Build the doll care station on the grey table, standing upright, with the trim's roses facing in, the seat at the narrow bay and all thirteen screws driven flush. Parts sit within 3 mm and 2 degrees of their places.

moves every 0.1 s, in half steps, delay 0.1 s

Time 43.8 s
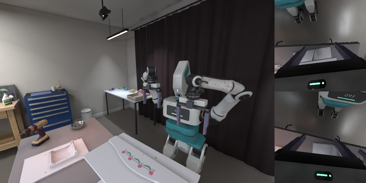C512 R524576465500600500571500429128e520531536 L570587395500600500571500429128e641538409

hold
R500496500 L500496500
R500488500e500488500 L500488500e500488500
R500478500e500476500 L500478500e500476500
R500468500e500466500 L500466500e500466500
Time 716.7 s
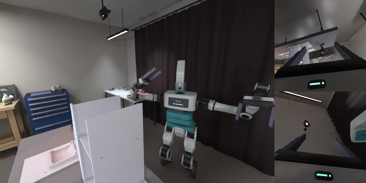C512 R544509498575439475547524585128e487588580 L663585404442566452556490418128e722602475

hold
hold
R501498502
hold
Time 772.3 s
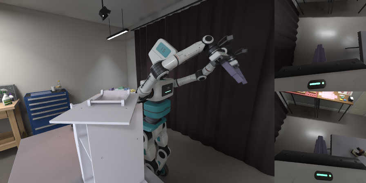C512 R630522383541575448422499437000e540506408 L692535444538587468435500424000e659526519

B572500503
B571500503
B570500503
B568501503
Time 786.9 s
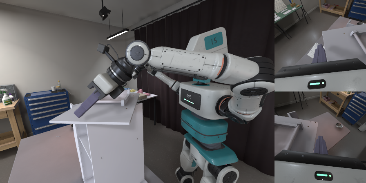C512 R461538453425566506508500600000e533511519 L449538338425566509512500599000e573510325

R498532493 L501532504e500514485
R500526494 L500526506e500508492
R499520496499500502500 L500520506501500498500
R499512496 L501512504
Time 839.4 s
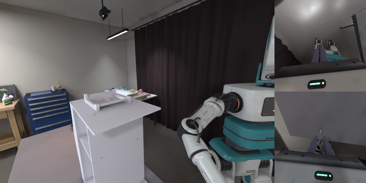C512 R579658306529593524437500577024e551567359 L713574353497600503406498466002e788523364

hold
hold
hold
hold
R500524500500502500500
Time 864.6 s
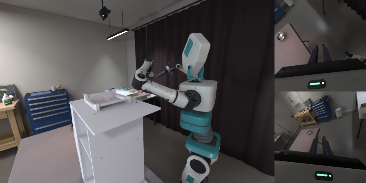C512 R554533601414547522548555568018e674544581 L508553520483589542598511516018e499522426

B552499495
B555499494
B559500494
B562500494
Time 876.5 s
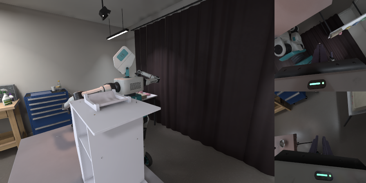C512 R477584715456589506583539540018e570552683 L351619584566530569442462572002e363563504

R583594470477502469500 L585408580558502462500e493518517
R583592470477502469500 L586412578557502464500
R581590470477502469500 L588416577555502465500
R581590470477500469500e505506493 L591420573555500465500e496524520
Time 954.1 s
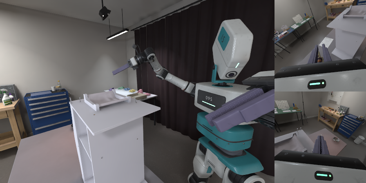C512 R458510440410543505505500600002e551517498 L540528301413548496504514599018e644547282

B484499568
B485499562
L498498502 B487499555
B489499547
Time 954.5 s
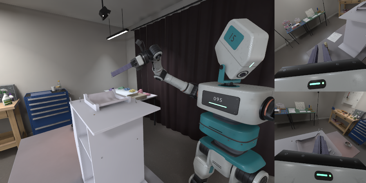C512 R465510405410543487485500599002e543517480 L573528286415548479484514598018e680547288

R498502502 B491500537
B493500528
R498500502 L498502502 B496500518
R498500504 L494502501 B498500508
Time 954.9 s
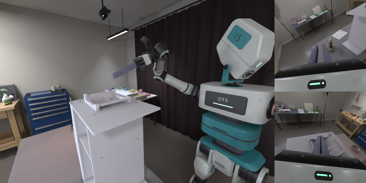C512 R471509387412542477474500597002e541517468 L592528280418548469473514595018e702547296

hold
L498500500
hold
R502500500500502500500
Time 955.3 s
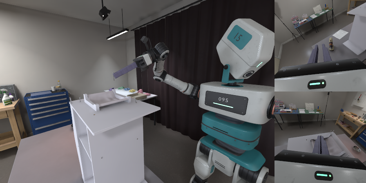C512 R471510387413543476474500597002e541517468 L591528280418548469473514595018e702547296

hold
hold
hold
E495499
E477494
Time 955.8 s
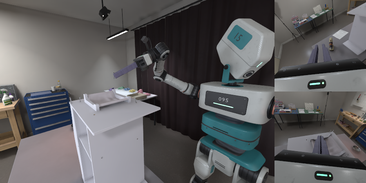C512 R471510387412543477475500597002e541517468 L591528280418548469473514595018e702547296

E449487
E416480
E387473
E364467
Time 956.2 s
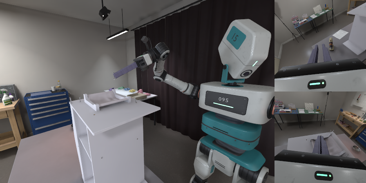C512 R471510387412543477475500597002e541517468 L591528280418548469473514595018e702547296

E350464
E346463
E352464
E368468
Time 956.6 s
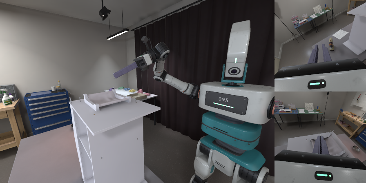C512 R471510387412543477475500597002e541517468 L591528280418548469473514595018e702547296

E392474
E423482
hold
hold
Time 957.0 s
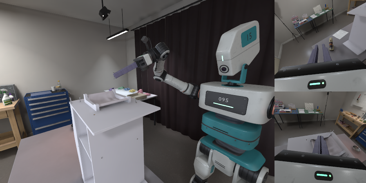C512 R471510387412543477475500597002e541517468 L591528280418548469473514595018e702547296

hold
hold
hold
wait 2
R478502478
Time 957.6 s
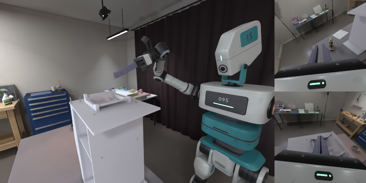C512 R471510387412543477475500597002e541517468 L591528280418548469473514595018e702547296

R453510456
R438532438
R435552433499498502500
R447566443
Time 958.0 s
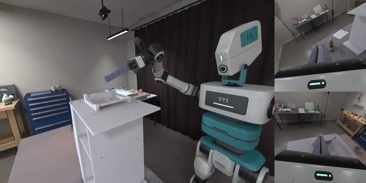C512 R461514377413543477475500597002e541518458 L592528280418549469473514595018e702547296

R462570454
R475558467
R483544476
R492524487
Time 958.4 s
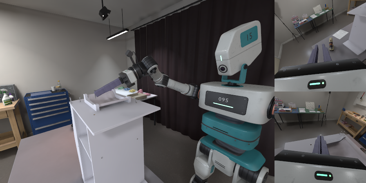C512 R453529368413543477474500597002e540526448 L591528280418549469473514595018e702547296

R499508497
hold
hold
hold
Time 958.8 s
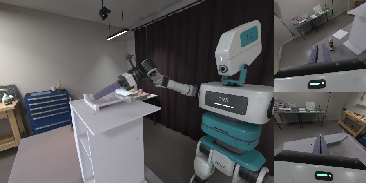C512 R453530367413542476474500597002e540527448 L591528280418548469473514595018e702547296

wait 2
R504512482
R508524463
R510528455
R509526459
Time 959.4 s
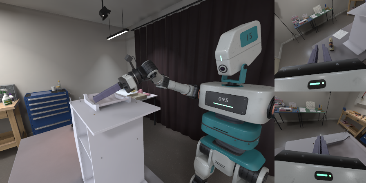C512 R453532363413543476474500597002e541528445 L591528280418548469473514595018e702547296

R506526475
R503526490
R501522498
R500518500
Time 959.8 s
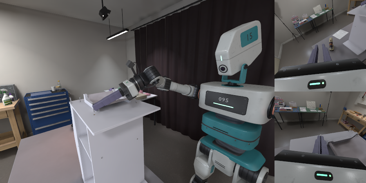C512 R455538357413542477474500597002e542530440 L592528280418548469473514595018e702547296

R500516500
R500514500
R500510500
hold
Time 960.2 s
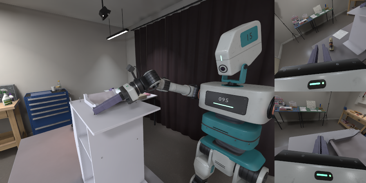C512 R455542357413542476474500597002e541532441 L591528280418548469473514595018e702547296

hold
R500502500501500498516
hold
hold
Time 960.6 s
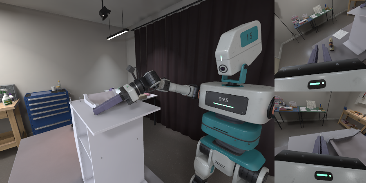C512 R455542357413543476474500597002e541532441 L592528280418548469473514595018e702547296

hold
hold
hold
hold
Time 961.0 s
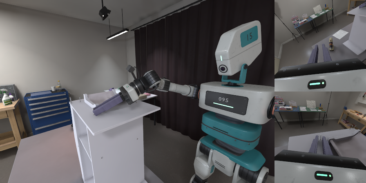C512 R455542357413543476474500597018e541532441 L592528280418548469473514595018e702547296

hold
hold
hold
hold
hold
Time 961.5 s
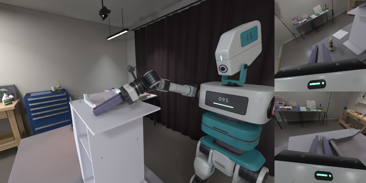C512 R455542357413543476474500597018e541532441 L592528280418548469473514595018e702547296

R504496501 L473484519493510508500
R508492502 L444464539486522517500
R511488504 L422448559480532523500
R513488504 L412436573476538530500
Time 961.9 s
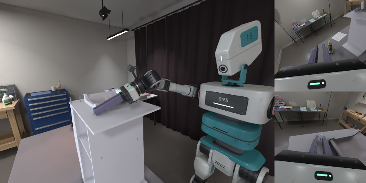C512 R456541358413543477474500597018e541531442 L583523286412540476482519596018e699545294

R514488502 L413430581476542536500
R513488504 L421426584478542541500
R513486504 L436430574482536543500
R515486505 L455436563487528540500
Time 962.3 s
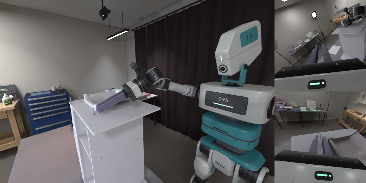C512 R459539358413543476474500597018e540530443 L567510301401515497502532595018e693544293

R519488506500498500500 L470448547492522533500
R519488506 L481464532494516525500e492498498
R511494506 L491480516498508514500
R504498501
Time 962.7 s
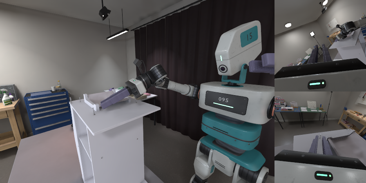C512 R463536360413543475473500596018e540528446 L559498313402490514509541591018e689543292

hold
hold
hold
hold
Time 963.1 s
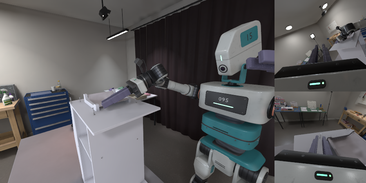C512 R463536360413543476473500596018e540528446 L559498313402489515509541591018e689543292

hold
R502500501 L497496501501500503500
R516494509500498500500 L491478503503504518500
R531490516500494500500 L484460503504508533500
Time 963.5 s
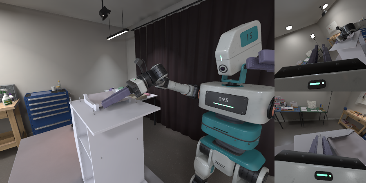C512 R464535360413543475473500596018e539528448 L559497313402487515508541591018e688544291

R531490516 L489458494505506537500
R522494511502496501500e500496513 L497464491504504533500e497492501
R518496508e498494518 L503470484505500529500e499484502
R518496510500496500500 L504468482505500529500
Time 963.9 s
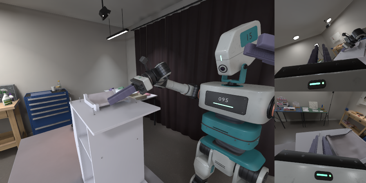C512 R470534363414543473469499595018e538527453 L557488312409462518502539592018e687543291

R519496512 L506468475508496534500
R529494515501494498500 L518468451512490548500
R538492518501492498500 L534474419519480559500
R544490520501492498500 L542504388527468555500
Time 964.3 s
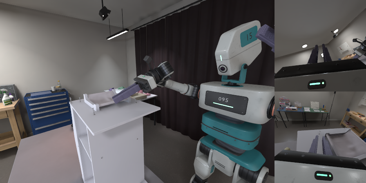C512 R474533366415543470467499594018e538526458 L559482305421440512490533594018e684544290

R543490522503494499500 L544536369534460544500
R541490522503494499500 L547564366535458534500e474524496
R541490522501492498500 L548584375536456526500e476522497
R543490522501492498500 L548600389536456520500e478524497
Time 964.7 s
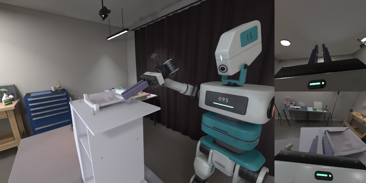C512 R485530371417544465461499592018e537525467 L570491276450417473454499589018e677551289

R541490524503492499500 L550612403537456514500
R541492522503492499500 L555620415537458510500
R543492522501492498500 L557626428536460505500
R543490522501492498500 L561632442535460503500
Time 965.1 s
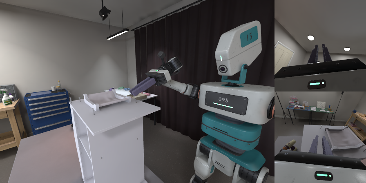C512 R493528375419544461455498589018e537524472 L579513257469424443432476569018e674556289

R541490522501492498500e507488525 L563634455535460503500e480526502
R541490522503494499500 L567636467535460501500e479522502
R539492521503494499500 L567628481532464498500e484528503
R533494515501494498500 L555602492526472498500
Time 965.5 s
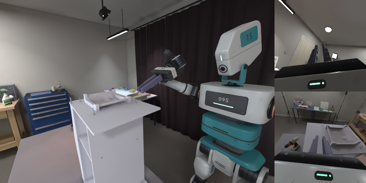C512 R502526380422545457450498587018e538522478 L593542247491442419416461538018e671562289

R524496512501496498500 L544576499521478498500
R520496511501496498500 L537566503519482500500e503548509
R520494511 L536566505517482499500e515576518
R520494511502496501500 L541566509516482497500e521590528
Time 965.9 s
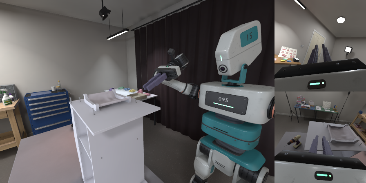C512 R509525384424546454447498585018e539522482 L605563246507458410410458513018e671574291

R518496510 L544564512516482497500e523590535
R518496510501496498500 L546564515516482497500e521586540
R520496511501496498500 L550570520518480497500e518590550
R524496512501496498500 L564582531522474497500e520604569
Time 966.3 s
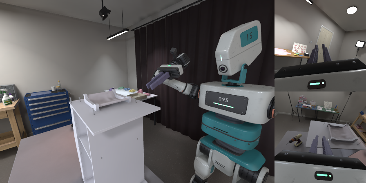C512 R513524386426546452445498583018e540521484 L613575249517468407408460498018e675588297

R525494512500496500500 L579594542525468493500e521612591
R525492514500496500500 L589598556528466492500e522610610
R525494514501496498500 L594596566529464495500e518598621
R522496511501496498500 L589584568527466496500e514578620
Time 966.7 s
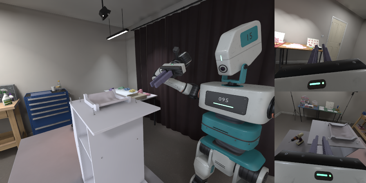C512 R518522388427547450442498582018e540521486 L629595258536484408410467471018e680612316

R518496508500496500500 L578570565523470495500e509558610
R517498507 L560552555516476495500e504540594
R512498508502498501500 L544538541512482495500e499528575
R507498504 L524520522507490498500e497516543
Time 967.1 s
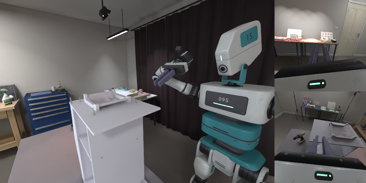C512 R522522391429547448440498580018e541520488 L647611272555498416418478447018e683625340

Le498506514
hold
hold
hold
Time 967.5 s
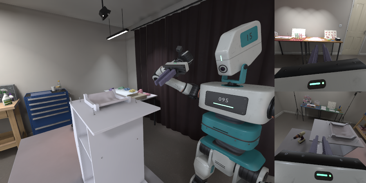C512 R523521391429547448440497580018e541520488 L650613274559500419421480443018e682627346

hold
hold
L498500499
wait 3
B501500497
B505500489
B510500477
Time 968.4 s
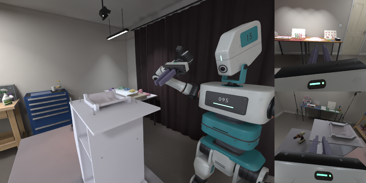C512 R523521391429547448440497580018e542520489 L649613274558500419420480443018e682627345

R496502501 L496500499 B514500464
B518499453
R500500502 L498500501 B523499444
R500500502 L498500502 B526498436
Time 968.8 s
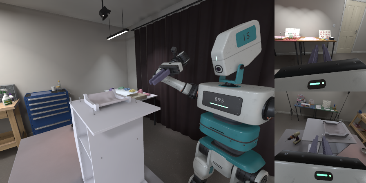C512 R515521402424547456448497585018e543520497 L629613272550500413415480451018e668627340

B528498430
R500500502 B529498426
B530498425
B530498425
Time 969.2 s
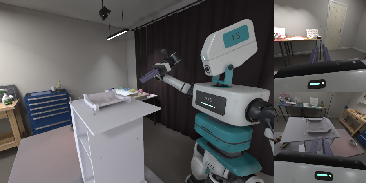C512 R501521429416547475470497595018e552520517 L580613277528500404406480473018e630627333

B529498427
B527498432
B525498438
B521499446
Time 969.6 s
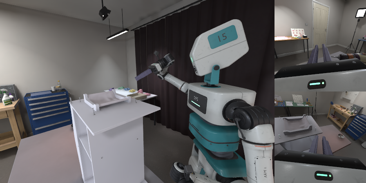C512 R495521454412547491489497599018e560520528 L543613289509500400402480491018e607627333

B517500456
B513500468
R501500497 B509500479
R499500498 L501500497 B504500491
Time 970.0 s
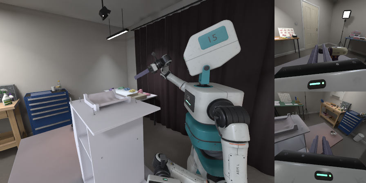C512 R493521472412547504503497600018e569520536 L516613302494500400402480506018e585627337

L503500497
R501498497
hold
hold
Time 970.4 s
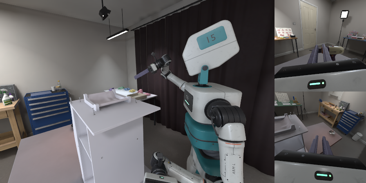C512 R493521473412547505504497600018e569520536 L515613302493500400402480507018e586627337

E501500
E513502
E537507
E568514
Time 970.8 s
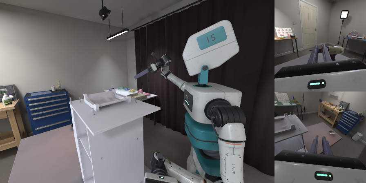C512 R493521473412547505504497600018e569520536 L515613302493500400402480507018e586627337

E600520
E626525
E644529
E652531
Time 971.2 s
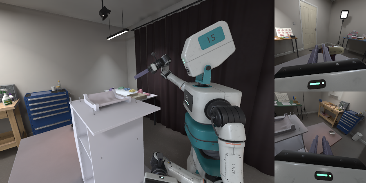C512 R493521473412547505504497600018e569520536 L515613303493500400402480507018e586627337

E650531
E637528
E615523
E584517
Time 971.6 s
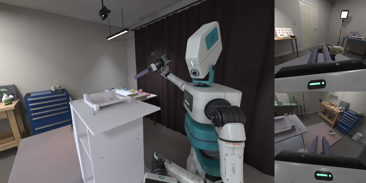C512 R493521473412547505504497600018e569520536 L515613303493500400402480507018e586627337

E550510
hold
hold
hold
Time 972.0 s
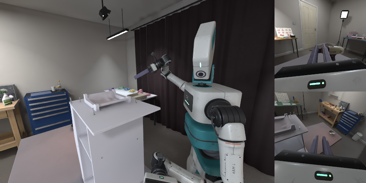C512 R493521473412547505504497600018e569520536 L515613303493500400402480507018e586627337

hold
hold
hold
L505532487500496500540e517506520
L505566472500494500540e528514546
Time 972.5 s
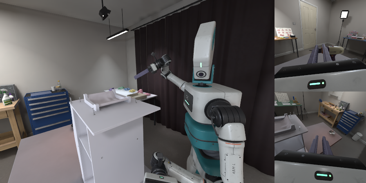C512 R493521473412547505504497600018e569520536 L515614302493500400402480506018e586627337

L484592474500492500540e507518576
L457602481500490500540e466514590
L429600487500492500540e423502567
L411588485500494500526
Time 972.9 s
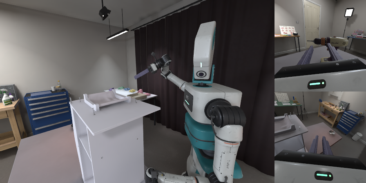C512 R493521473412547505504497600018e569520536 L507636297502499400402480499084e580630354

L407570476503496500500
L415554470503496500500
L430538471
L449524477
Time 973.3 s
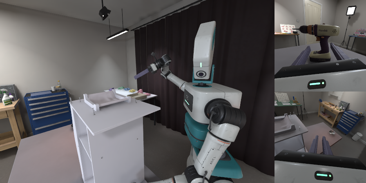C512 R493521473412547505504497600018e569520536 L491648292505498400402480495090e561625356

L474514487
hold
hold
hold
